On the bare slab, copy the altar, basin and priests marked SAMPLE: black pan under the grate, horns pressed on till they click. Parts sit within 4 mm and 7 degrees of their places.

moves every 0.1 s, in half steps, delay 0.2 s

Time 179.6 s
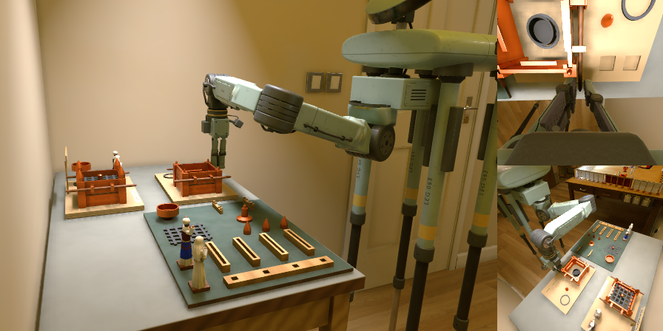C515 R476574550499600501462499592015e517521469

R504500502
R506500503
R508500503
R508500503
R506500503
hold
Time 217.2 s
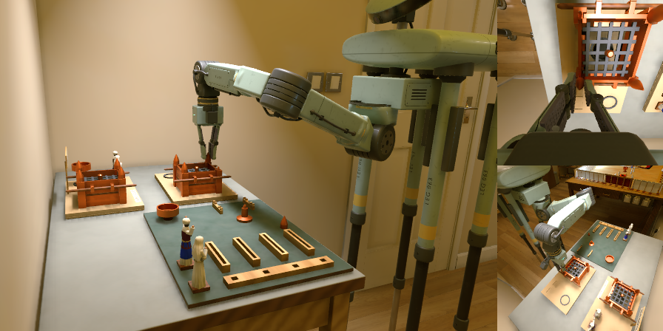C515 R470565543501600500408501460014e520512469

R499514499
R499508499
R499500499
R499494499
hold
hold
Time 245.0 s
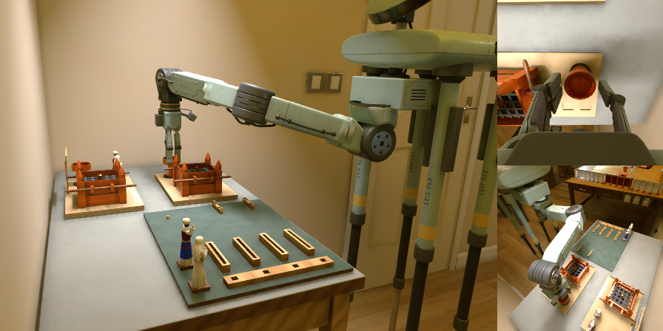C515 R438570559500600500460500592064e503521497

R519448420500478500500
R528472389500470500500
R530486377500466500500
R532494378501464499500
R532500375500464497500
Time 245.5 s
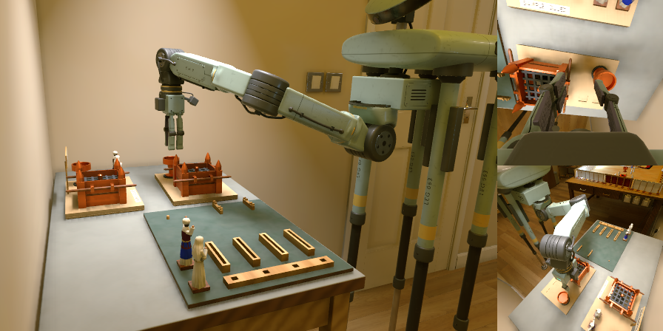C515 R442557540499600500445499583046e510513486

R532502375499466499500e561492422
R532502375499466499500e565490429
R532502378500466497500e563494436
R532502375500464497500
R530502377500464500500
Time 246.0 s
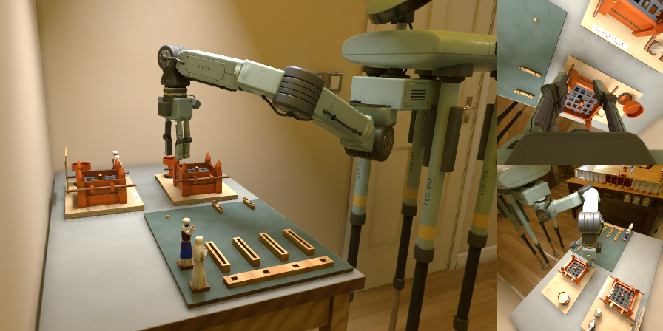C515 R451556506499600500421499561046e526511463

R530502377500464500500
R532502375499466499500
R532502375499466499500
R530500377500466500500
R530500377500466500500
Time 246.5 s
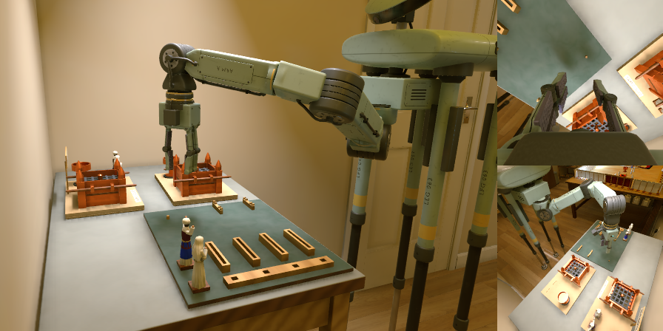C515 R460557473499600500405499532046e544511448

R530502379499466499500
R530502379499466499500
R532502375499464499500
R532502378500464500500
R532502375500466500500
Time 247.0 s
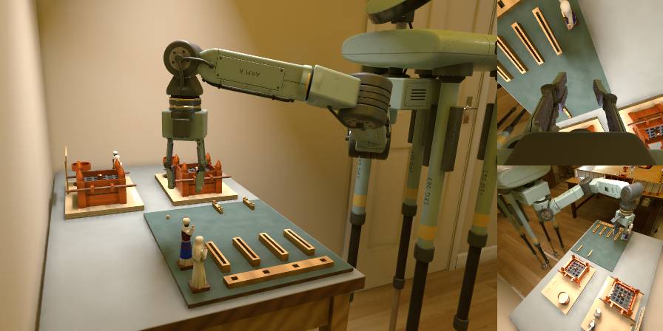C515 R469557439500600500400500500046e557513441

R530502377499466499500
R530504382497466500500
R525508395497470500500
R520510419497478500500
R513512444497484500500
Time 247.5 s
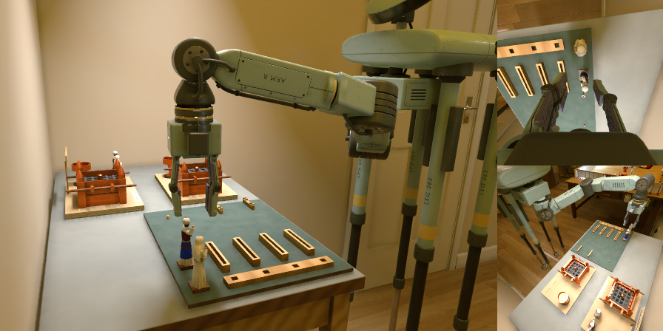C515 R478558407500600501405500468046e560515439

R504508472499492501500
R500504489
R499502499
R499502501499500499500
hold
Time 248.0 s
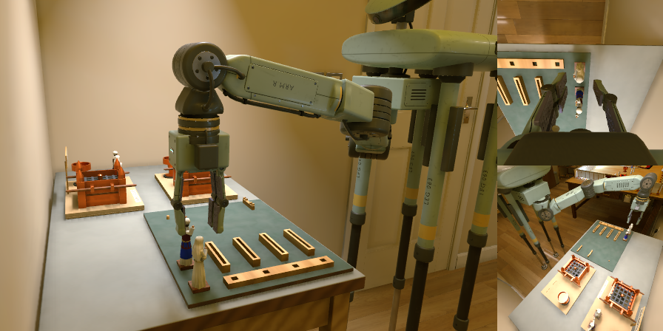C515 R480560396500600500409500458046e557518439

hold
R501512499
R501526499500502500500
R501546499
R500560500
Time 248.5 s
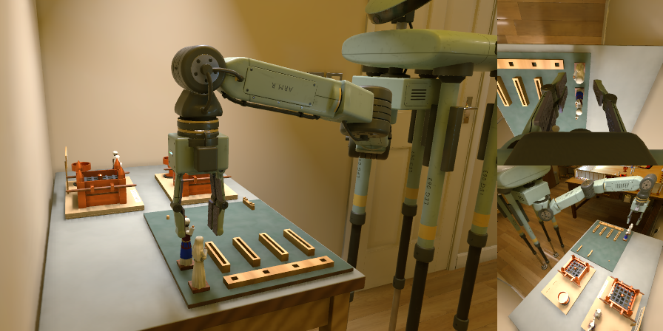C515 R480562396500600500409500458046e557518439

R500566500
R500566500
R500560500
R500554500
R500536500
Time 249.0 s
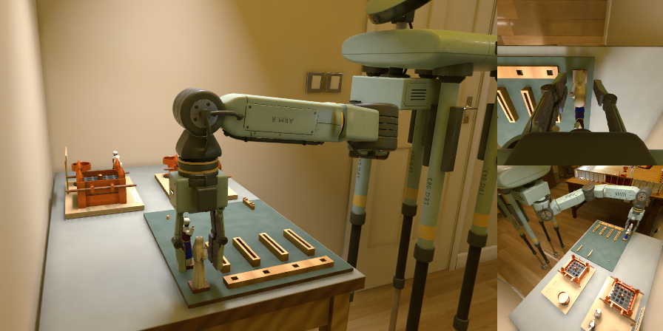C515 R480578396500600500409500459046e560525436

R500520500
R501508499
hold
hold
R499500501500500500477
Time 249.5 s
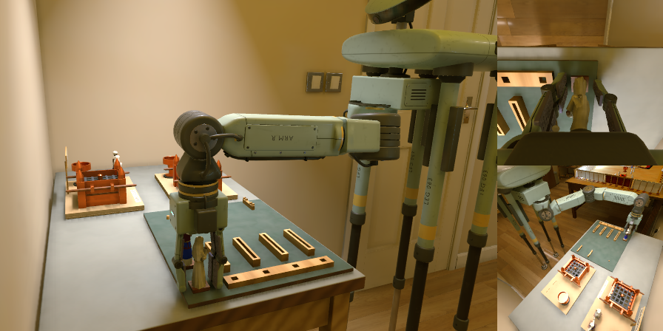C515 R481585396500600500409500459046e562529435

hold
hold
hold
hold
hold
hold
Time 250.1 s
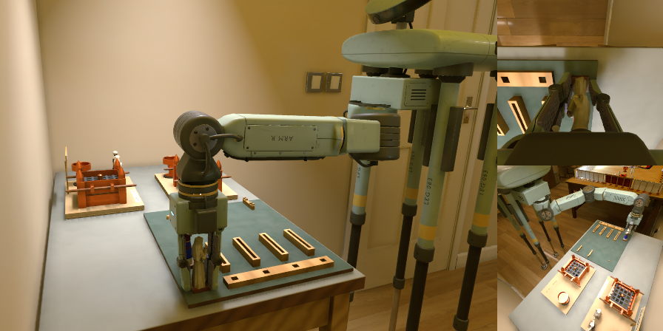C515 R481585396500600500409500459029e562529435

hold
hold
hold
R500484500
R501464501
R500434503
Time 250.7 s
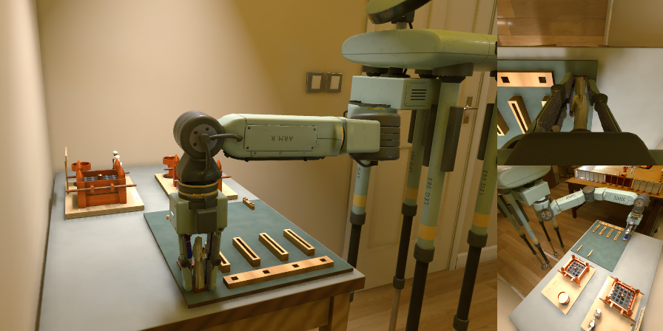C515 R481585396500600500409500459024e562529435

R500410508
R497398530
R495398554
R491434587e518450513
R490472616
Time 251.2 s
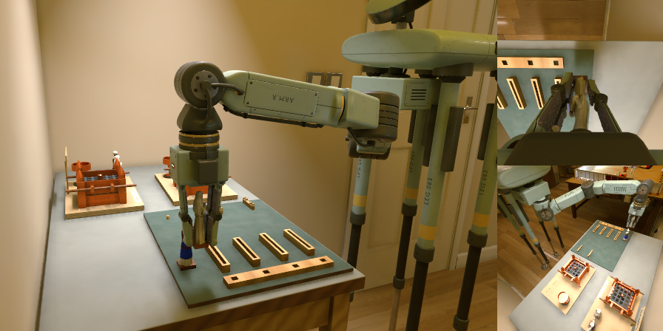C515 R480563400500600500409500459024e561520437

R489494630
R488496631
R488498628
R488498634503502500500
R488498637e480502505
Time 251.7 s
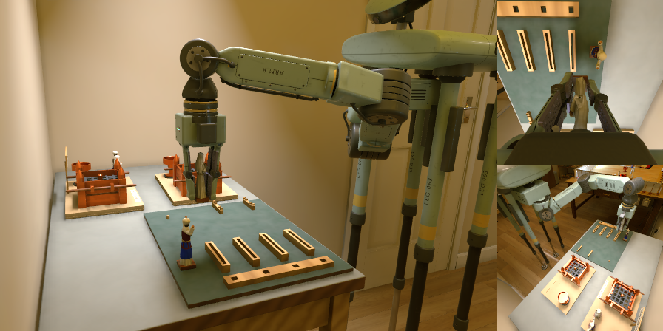C515 R477557432500600499409500459024e566511440

R488496634e469510504
R486498633
R487498630
R488498631e447506519
R488496634e434514523
